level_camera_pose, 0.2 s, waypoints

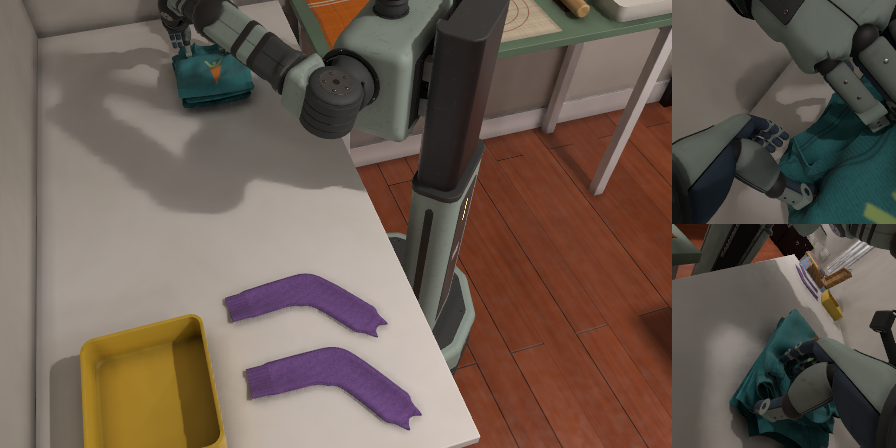R -277 938 1415, 1 100 -5, 15 -5 -99, 59, tips 13 5 105, 18 75 105, 3 78 104, -11 74 102. L -390 941 1383, 3 100 -4, 35 -5 -93, 64, tips 13 3 103, 18 -73 105, 3 -73 105, -11 -73 102. Base. Camera 1001, 0 76 64, 100 0 0
R431734604501600495515495401059t500500500i500500500m500500500r500500500 L403735596503600496535495407064t500500500i500500500m500500500r500500500 B500500500

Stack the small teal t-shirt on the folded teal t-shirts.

R431734604501600495515495401056i500499500m500496501 L402735596502600496535495407057t499492502
